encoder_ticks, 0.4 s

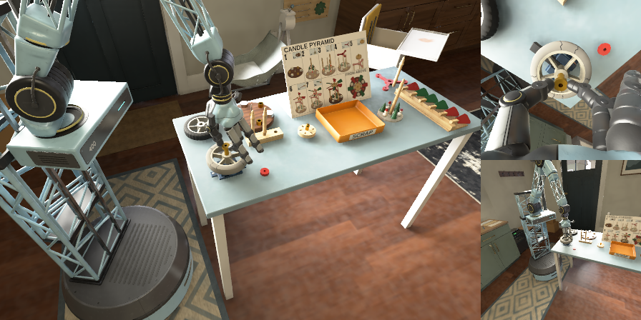R joints -19 26 -7 130 7 24 33, 530 111 134, 0 0 -100, 90 -44 0, 22, tips 0 -24 175, 30 117 164, 0 21 178, -30 112 167. Torso joints 544. Base. Camera 696 -636 803, -11 70 -70, 99 13 -3
1829,2349,1972,3529,2128,2321,2424,22,0,-24,175,30,117,164,0,21,178,-30,112,167,544,0,0,2048

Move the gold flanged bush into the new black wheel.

1817,2298,1958,3522,2114,2377,2436,7,0,-11,170,30,113,166,0,1,170,-30,114,166,544,0,0,2048
